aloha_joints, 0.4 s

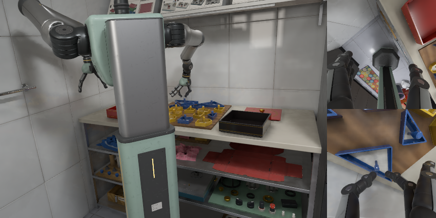R joints 89 53 -122 51 -48 23 16, 630 -556 84, 22 9 -97, 12 99 12, 19, tips 0 -21 145, 23 96 135, 0 16 146, -23 96 135. L joints 125 25 -125 116 -59 20 -93, 469 120 261, 0 0 -100, 0 -100 0, 126, tips 0 76 145, 23 -74 147, 0 -74 147, -23 -74 147. Torso joints 784. Base. Camera -995 264 495, 89 -36 -27, -39 -92 -7
[2.183, 0.432, -2.183, 2.030, -1.038, 0.354, -1.620, 1.00, 0.000, 0.076, 0.145, 0.023, -0.074, 0.147, 0.000, -0.074, 0.147, -0.023, -0.074, 0.147, 1.546, 0.920, -2.133, 0.895, -0.837, 0.407, 0.288, 0.15, 0.000, -0.021, 0.145, 0.023, 0.096, 0.135, 0.000, 0.016, 0.146, -0.023, 0.096, 0.135, 0.784, 0.000, 0.000, 0.000]

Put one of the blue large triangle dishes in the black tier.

[2.183, 0.431, -2.183, 2.028, -1.038, 0.354, -1.620, 1.00, 0.000, 0.076, 0.145, 0.023, -0.074, 0.147, 0.000, -0.074, 0.147, -0.023, -0.074, 0.147, 1.516, 0.905, -2.134, 0.850, -0.817, 0.430, 0.277, 0.20, 0.000, -0.022, 0.145, 0.023, 0.103, 0.129, 0.000, 0.020, 0.147, -0.023, 0.103, 0.129, 0.784, 0.000, 0.000, 0.000]
